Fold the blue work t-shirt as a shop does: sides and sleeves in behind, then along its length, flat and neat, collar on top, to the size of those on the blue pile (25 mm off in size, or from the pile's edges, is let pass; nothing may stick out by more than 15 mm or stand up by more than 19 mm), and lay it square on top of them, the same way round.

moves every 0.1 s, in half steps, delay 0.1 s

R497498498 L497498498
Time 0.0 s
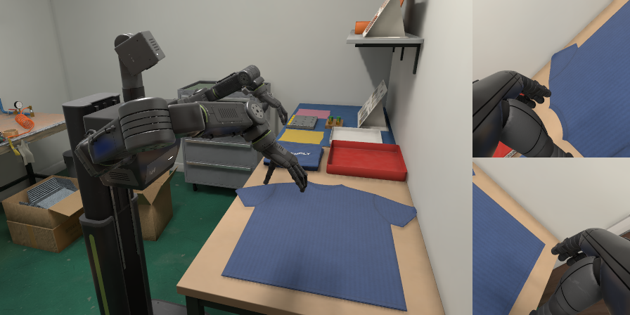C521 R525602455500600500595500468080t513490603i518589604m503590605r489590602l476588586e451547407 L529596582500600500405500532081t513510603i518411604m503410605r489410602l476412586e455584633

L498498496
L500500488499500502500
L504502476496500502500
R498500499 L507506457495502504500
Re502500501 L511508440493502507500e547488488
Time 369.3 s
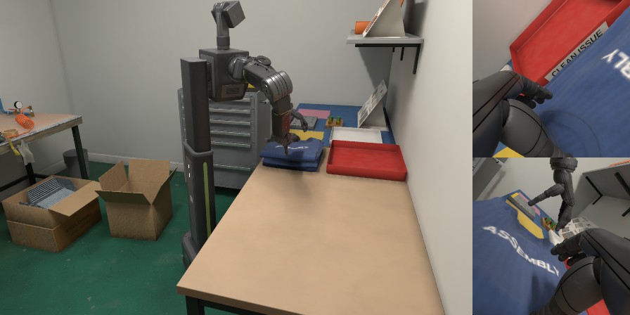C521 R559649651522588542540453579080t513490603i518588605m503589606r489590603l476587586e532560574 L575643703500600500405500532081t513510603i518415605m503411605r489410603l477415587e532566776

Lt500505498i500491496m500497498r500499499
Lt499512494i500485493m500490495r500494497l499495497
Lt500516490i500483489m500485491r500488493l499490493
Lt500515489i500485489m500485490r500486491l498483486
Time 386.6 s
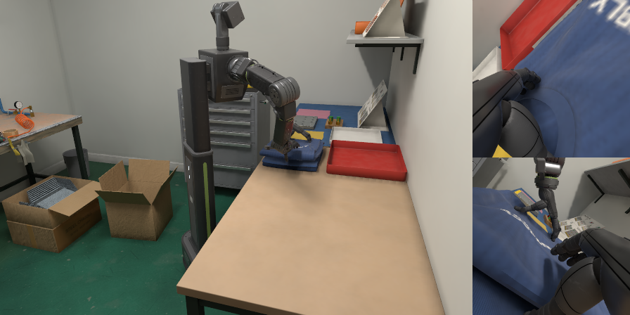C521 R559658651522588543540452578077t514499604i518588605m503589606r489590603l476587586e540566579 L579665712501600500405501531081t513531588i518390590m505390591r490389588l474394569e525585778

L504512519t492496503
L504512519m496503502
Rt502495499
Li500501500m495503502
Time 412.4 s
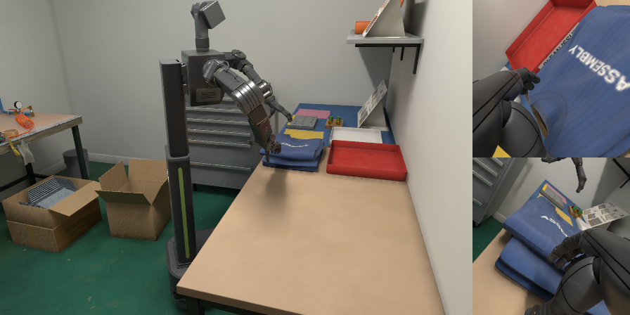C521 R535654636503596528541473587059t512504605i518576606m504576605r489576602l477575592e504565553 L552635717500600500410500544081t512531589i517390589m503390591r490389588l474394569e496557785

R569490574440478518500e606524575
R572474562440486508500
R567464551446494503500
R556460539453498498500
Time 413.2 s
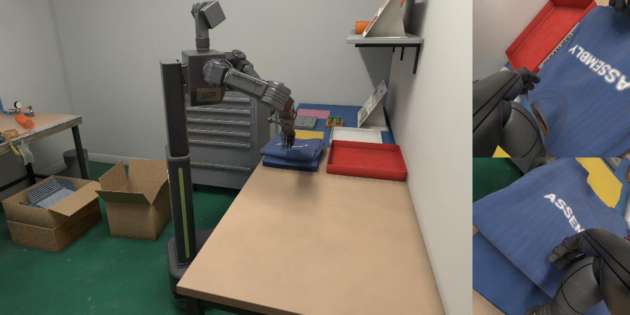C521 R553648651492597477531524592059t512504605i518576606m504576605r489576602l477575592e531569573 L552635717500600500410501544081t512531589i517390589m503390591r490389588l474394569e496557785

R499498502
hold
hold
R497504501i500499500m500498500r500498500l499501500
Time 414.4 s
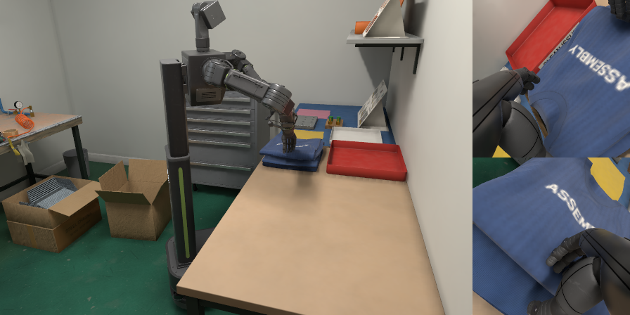C521 R554654651492597477533525591044t513511604i518567605m504568605r489567602l477568592e532571575 L552635717500600500410501544081t512531589i517390589m503390591r490389588l474394569e496557785

Rt500501500i500499500m500498500
Rt500506499i500497500r500495500l500495500
R498500499t500498500i500501500r500499500l499500500
Rr500501500l500501500
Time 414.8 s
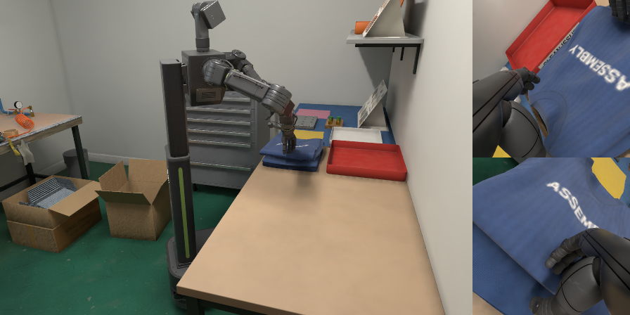C521 R554655651491597477533525591037t513516604i518565605m504566605r489564602l477565592e532572576 L552635717500600500410501544081t512531589i517390589m503390591r490389588l474394569e496557785

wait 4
R498498499
hold
hold
R498502499
R498504499
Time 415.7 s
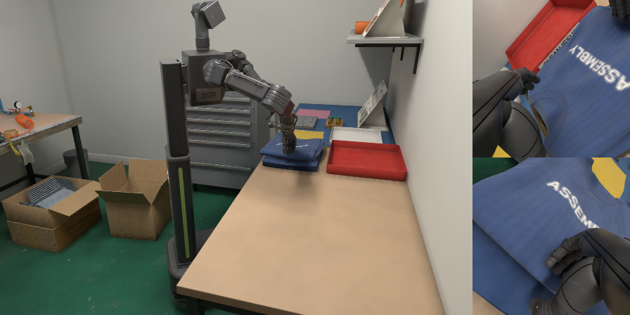C521 R554655651491597477533525591039t513514604i518566605m504566605r489566602l477568592e532572576 L552635717500600500410501544081t512531589i517390589m503390591r490389588l474394569e496557785

R497508501
R497510501
R497510501
R497510501
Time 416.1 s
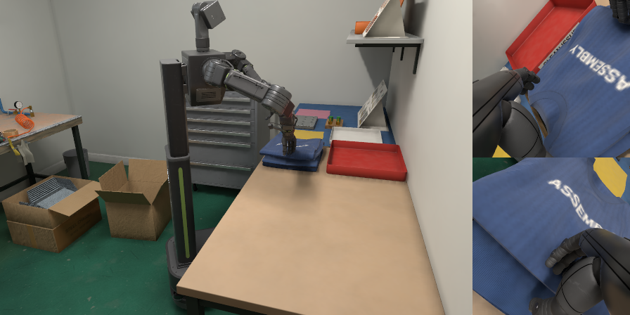C521 R554656650491597477533525591039t513514604i518566605m504565605r489566602l477568592e532573576 L552635717500600500410501544081t512531589i517390589m503390591r490389588l474394569e496557785

R497510501
R497510501
R498510499
R498510499
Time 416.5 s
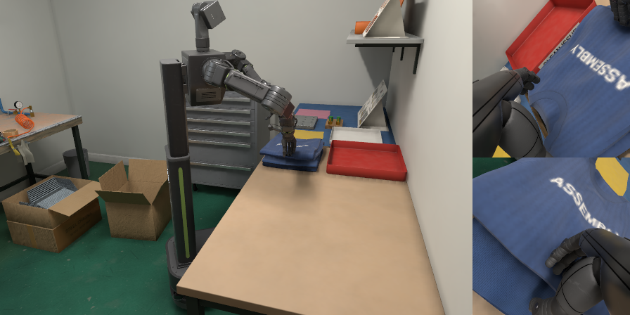C521 R554658651491597477533525591039t513514604i518566605m504565605r489566602l477568592e532574577 L552635717500600500410501544081t512531589i517390589m503390591r490389588l474394569e496557785

R498510499
R497512501m500501500
Ri500500501
R498498499m499502501
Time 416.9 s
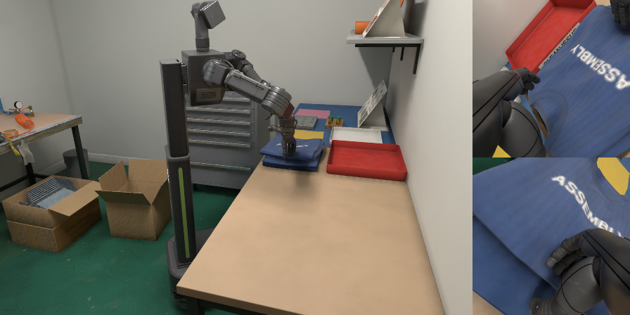C521 R554659651491597477533524591038t513514604i518565605m504565605r489566602l477568592e532574577 L552635717501600500410501544081t512531589i517390589m503390591r490389588l474394569e496557785

hold
hold
hold
hold
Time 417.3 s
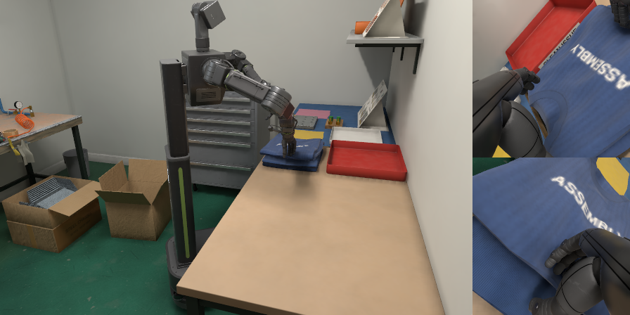C521 R554659651491597477533524591040t513513604i518566606m503566605r489566602l477568592e532574577 L552635717501600500410501544081t512531589i517390589m503390591r490389588l474394569e496557785

Rm500501500
hold
hold
hold
hold
Ri500500499m501500500
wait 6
Rm499500500
Ri500500501
hold
hold
R498502499
R498504499498502499500m500500501
R499504494
R498502489498500499500i500499500
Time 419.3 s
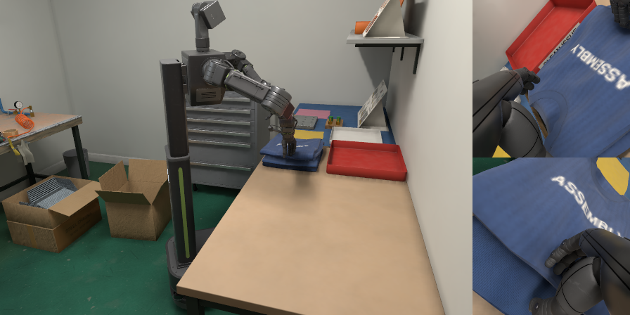C521 R554659651491597477533525591040t513513604i518566606m503566605r489566602l477568592e532574577 L552635717501600500410501544081t512531589i517390589m503390591r490389588l474394569e496557785

R497502483
R496502481
R497504479499498502500
R499504480m501500499
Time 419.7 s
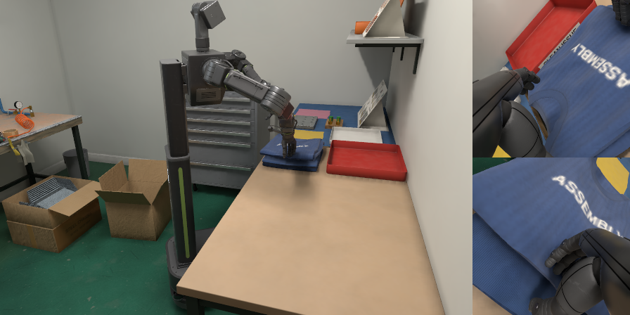C521 R554659649492597477533525591040t513513604i518566606m503566606r489566602l477568592e531574576 L552635717500600500410501544081t512531589i517390589m503390591r490389588l474394569e496557785

R499502480i500499499
R499502480498498499500
R498502484m500499500
Ri500498500
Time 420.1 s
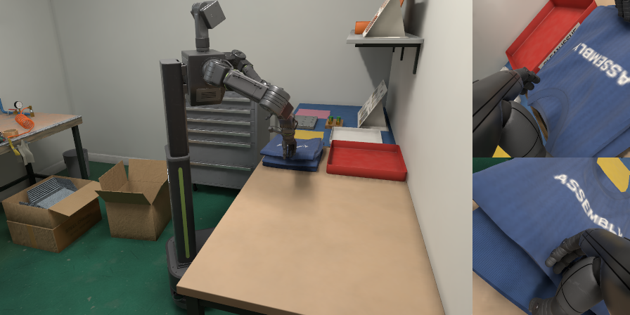C521 R554659646492597477532525591040t513513604i518566605m504567605r489566602l477568592e530573574 L552635717500600500410501544081t512531589i517390589m503390591r490389588l474394569e496557785

Rm499498500
R498502496
Ri499498500
hold
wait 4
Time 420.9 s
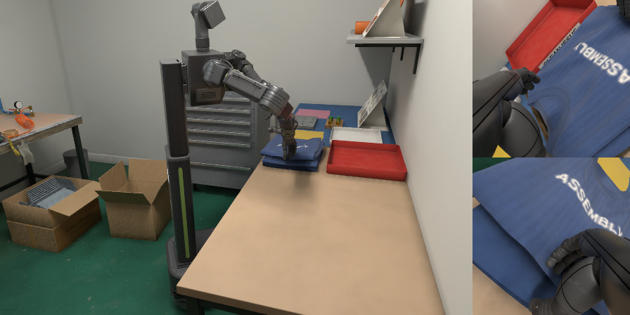C521 R554659645492597476532525592040t513513604i517566606m503566605r489566602l477568592e530573573 L552635717501600500410501544081t512531589i517390589m503390591r490389588l474394569e496557785

Ri500498501m500498501
hold
Ri501498500
Rm500498500
hold
hold
hold
hold
Rm500499499
Ri500499500
hold
hold
Rm499499500
hold
hold
hold
Ri500499500
hold
hold
Rm501500500
Rm501500501
hold
hold
hold
Ri499499500
hold
hold
hold
Ri500499500
hold
hold
Rm500501500
hold
hold
hold
hold
hold
hold
hold
Ri500499500
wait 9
Rm499500500
hold
hold
hold
hold
hold
Rm501500500
hold
R498500499500500500500t500499500m501501500l500501500
R498496499503500499500m500501501
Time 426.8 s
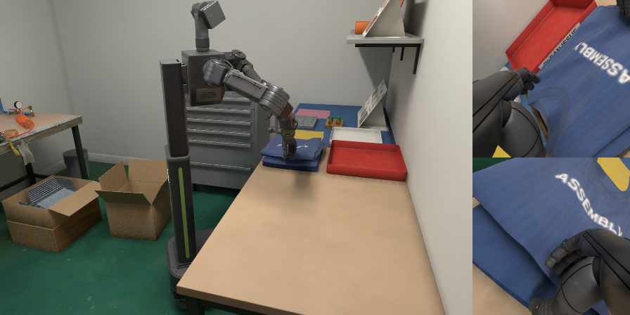C521 R554659645492597476532525592040t513513604i518566605m504566605r489566602l477568592e530573573 L552635717500600500410501544081t512531589i517390589m503390591r490389588l474394569e496557785

R498490499507500497500t500498500i501500500m500502501r500501500l500501500
R498486499512498496500m500502501l500501500
R498484499516498494500t500498500i500502500m500503500r500502500l500502500
R497486501520498494500m500501499
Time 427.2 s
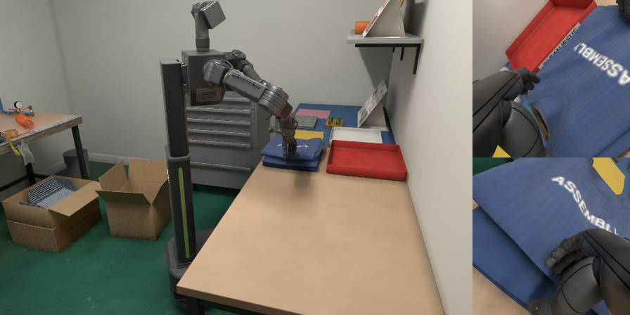C521 R554658645494598481532520593042t513512604i518566605m504568606r489567602l477569592e528573572 L552635717500600500410501544081t512531589i517390589m503390591r490389588l474394569e496557785

R497492501523500494500t500498500i499503500m500501499r500502500l500502500
R498498503525500490500
R498502503528500490500t500498500i500502500m500502500r500502500l500501500
R498506506528500490500l500501500
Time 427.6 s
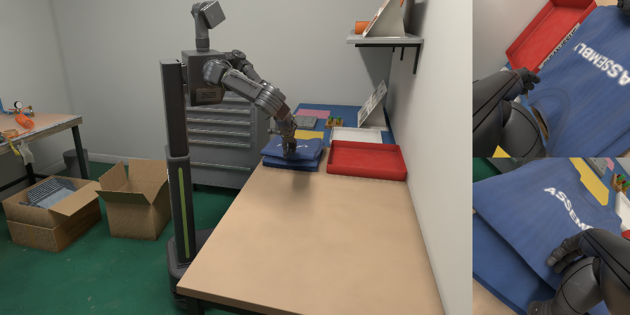C521 R554657646498600493532507595046t513510604i517569605m504569605r489569602l477571592e525572568 L552635717500600500410501544081t512531589i517390589m503390591r490389588l474394569e496557785

R500508507527500492500t500498500i500502500r500502500l500501500
R500512507524500492500
R500512507522500493500i500501500
R498510506516500494500
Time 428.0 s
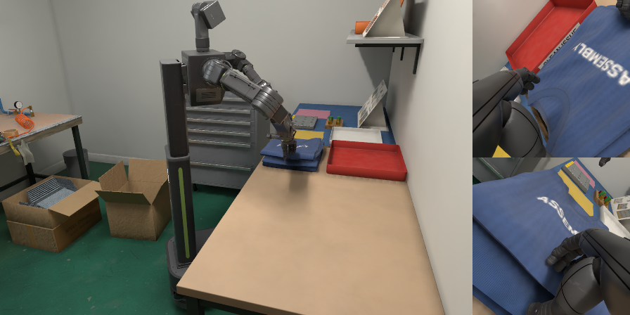C521 R555658647503600509532491594049t512508604i518571605m504570605r489571602l477572592e523573567 L552635717500600500410501544081t512531589i517390589m503390591r490389588l474394569e496557785

R498504503
hold
hold
hold
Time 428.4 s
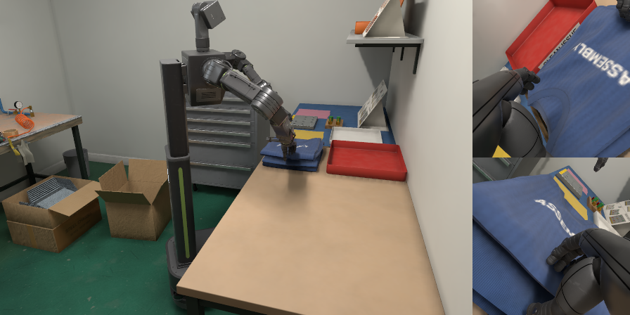C521 R555659648505599514531485594050t512508604i518571605m504570605r489571602l477572592e522574566 L552635717500600500410501544081t512531589i517390589m503390591r490389588l474394569e496557785

hold
R497502501
R497504501
R497508501
R497508501
R497508501
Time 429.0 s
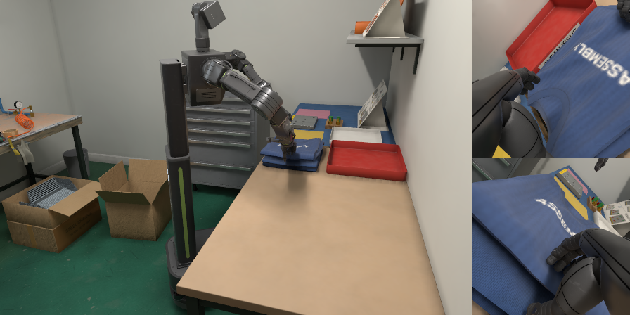C521 R555660648505599514531485594050t512508604i518571605m504570605r489571602l477572592e522574567 L552635717500600500410501544081t512531589i517390589m503390591r490389588l474394569e496557785

R497508501
R497508501
R497508501
R497508501
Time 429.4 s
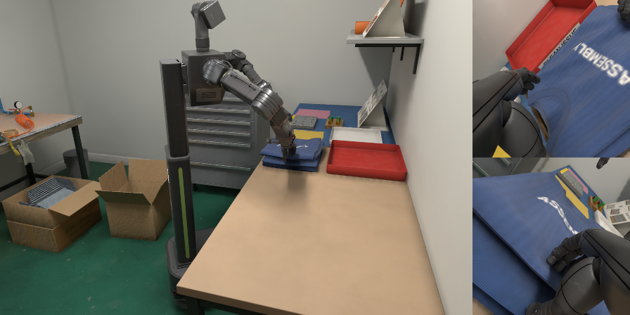C521 R555661648505599514531485594050t512508604i518571605m504571605r489571602l477572592e522575567 L552635717500600500410501544081t512531589i517390589m503390591r490389588l474394569e496557785

R497510501
Rt500500501
Rr501499500
R497500501
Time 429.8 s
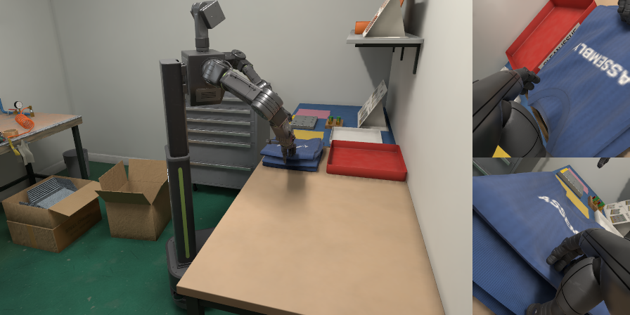C521 R555662648505599514531485594051t512508604i518571605m504571605r489572602l477572592e523575567 L552635717501600500410501544081t512531589i517390589m503390591r490389588l474394569e496557785

hold
hold
Rt501500500r500499501
R497500501m499500501
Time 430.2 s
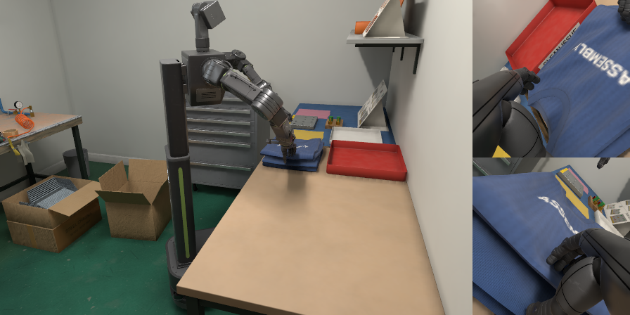C521 R555661648505599514531485594050t513508605i518571605m504571605r490571602l477572592e522575567 L552635717500600500410501544081t512531589i517390589m503390591r490389588l474394569e496557785

hold
hold
Rr499500500
hold
Rt500500499
hold
Rr500499499
Rm500499500
hold
Rt500500501
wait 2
Rr501501501
Rm501500499
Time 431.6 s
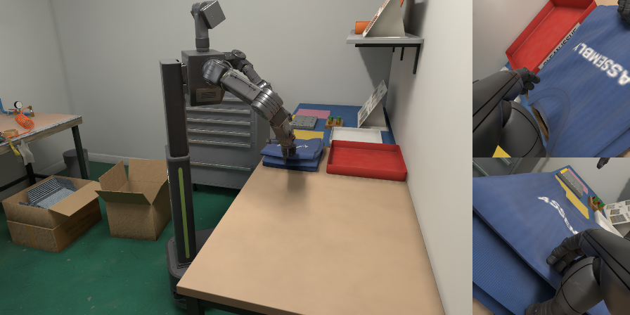C521 R555661648505599514531485594050t512508605i518571605m503571605r490571602l477572592e522575567 L552635717500600500410501544081t512531589i517390589m503390591r490389588l474394569e496557785

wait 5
Rm499499501r499500500
Rt500501499
hold
Rr500499499
R497502501
R498506503496500502500
R498508503493500503500t500501500r500497500l500497500
R496508499t501507500i500497500m500498500r500494501l500494500
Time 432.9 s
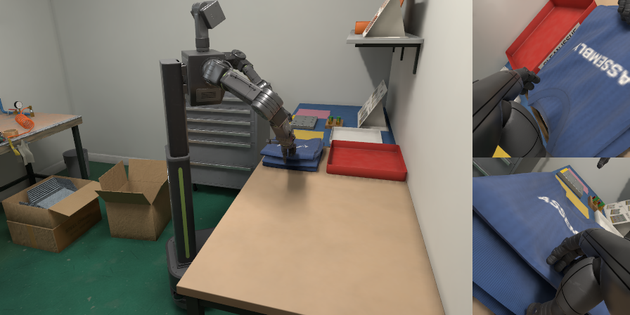C521 R555662648505599514531485594050t512508604i518571605m503570605r489571601l477572592e523575567 L552635717501600500410501544081t512531589i517390589m503390591r490389588l474394569e496557785

R495506497t501514500i500494500m500497500
R496506492501500503500t501521497i500490499m500494499
R496506492502500501500i500490499l500499500
R496508492503500499500t502523495i500488498m500492499r500498500l500498500
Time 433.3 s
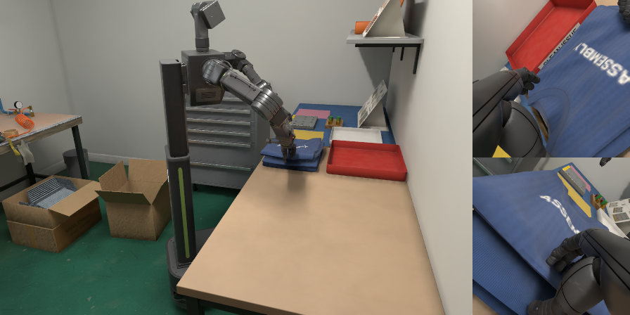C521 R554662648504599512531487594044t512513604i518568605m503570605r489565602l477567592e523575567 L552635717501600500410501544081t512531589i517390589m503390591r490389588l474394569e496557785

R496508492504500498500t502517497i500490499m500493500r500496500l500496500
R496508492506500499500t502518496i500489499m500492500r500495500l500495500
R493506488506500499500t501506499m500492500r500494500l500494500
R492506487506500499500t499487504i500502501m500500501r500496500l500498500
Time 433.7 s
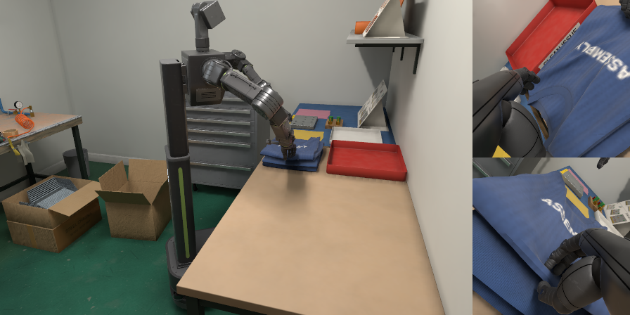C521 R554662647505599515531484594017t514533601i518562605m503564604r489562603l477563592e523574567 L552636717500600500410501544081t512531589i517390589m503390591r490389588l474394569e496557785

R493506486506500499500t499492503i500499500m500500501r500497500l500498500
R493506486506500499500t499489503i500501500
R494506487507500497500t499495502i500495500m500495500r500495500l500495500
R495506489509500497500
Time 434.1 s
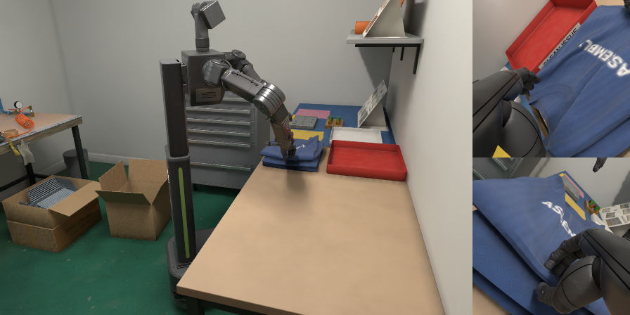C521 R554662645506598519531480593019t514530602i518561605m503564606r489559603l477560592e525570568 L552635717501600500410501544081t512531589i517390589m503390591r490389588l474394569e496557785

R493506488512500496500t499497502i500492500m500491499r500494499l500495500
R494506487515500495500t499497502m500494500r500495499l500496500
R493506486515500495500t499497502i500494500m500492500r500494499l500495500
R494506487512500496500t499498502i500493500e495506497
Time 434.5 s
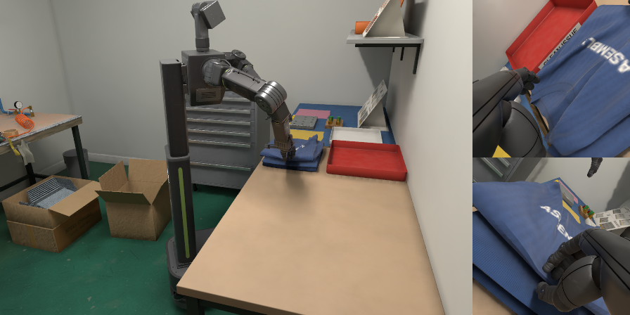C521 R553662644508596526530473591012t514532603i518556606m503557605r489553602l476554592e526569568 L552635717501600500410501544081t512531589i517390589m503390591r490389588l474394569e496557785

R495506489t499498502i500493500m500493500r500495500l501494500e492508495
Rt499498502i500492499m501493499r500496500l501494500
Rt499499502i500491499m501497499r500496500l500494500
R496506495t499500501i500491499r500495500l500494500
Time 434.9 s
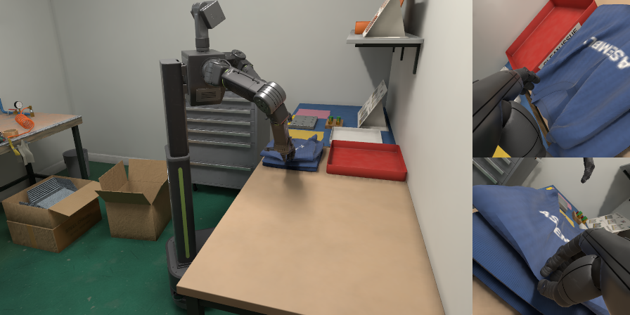C521 R553662643510594531530467590005t514535603i518551606m503554607r489547602l477547592e525569568 L552635717501600500410501544081t512531589i517390589m503390591r490389588l474394569e496557785

Rt499501501i500492499r500495500l500494500
Rt499502501i500496498r500495500
Rr500495500
R498506499500500500500t499503500i499496498m500498499r500498500l500500499
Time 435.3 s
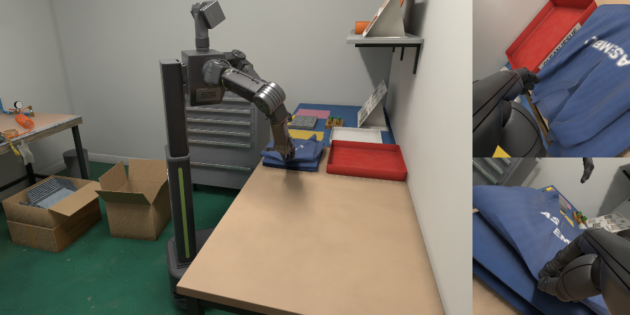C521 R553662643510594531530467590000t514538604i518547607m504552606r489541602l476540592e525569567 L552635717501600500410501544081t512531589i517390589m503390591r490389588l474394569e496557785

R498506499t500508496i499489496m500495498l500501500
Rt501517492i498483493m500491497l500501500
Rt503524488i498481491m500491497r500499500
Rt504523489i497483492m500494498l500499500
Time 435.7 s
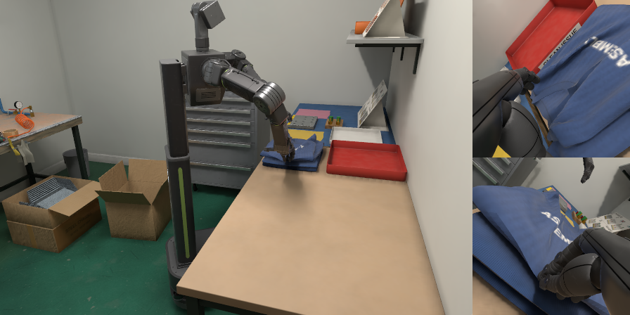C521 R553662643510594531530467589000t512540604i519543606m504548604r489539602l477541592e525570567 L552635717501600500410501544081t512531589i517390589m503390591r490389588l474394569e496557785

hold
hold
hold
hold
hold
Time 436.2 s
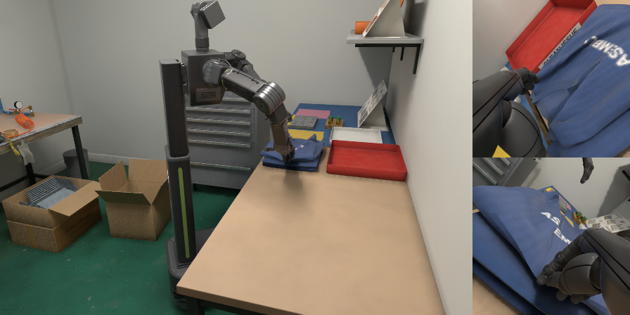C521 R553662643510594532530467589000t511546602i518540605m503548605r489538602l476540592e525569567 L552635717501600500410501544081t512531589i517390589m503390591r490389588l474394569e496557785

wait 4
R500502500t505517492i498487494
R501498503t504511495i498490496m501495499r500502500l500502500
R501492506t503495500i500502500m501500500r499509501l499509500e495502497
R502488508t503491501i500503500m500496500r500506500l500505500e495504497
R501484510t503486502i500506500m500502500r500506499l500508500e493504496
R501484510t503491502i500507501m500498500r501503500l501503500e498500499
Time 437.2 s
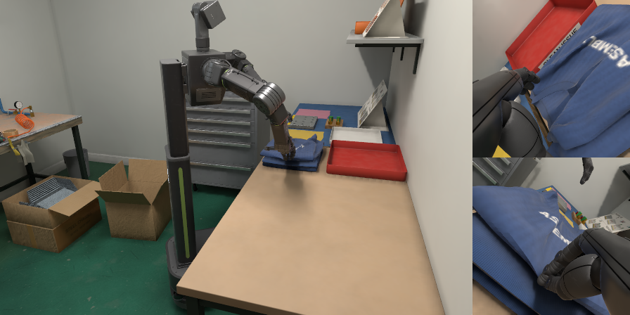C521 R553661644510594531530467590000t510541602i517539604m503547605r489544602l476546592e524570567 L552635717500600500410500544081t512531589i517390589m503390591r490389588l474394569e496557785

R500484507t503487502i500512502m500505500r501508500l500506500
R500484507t504491502i501509502m500501500r500504501l500503500
R499482504t502490501i500510501m500507500r500507500l500507500
R499476504497500501500t500497501i500503501m500502500r500502500l500503500
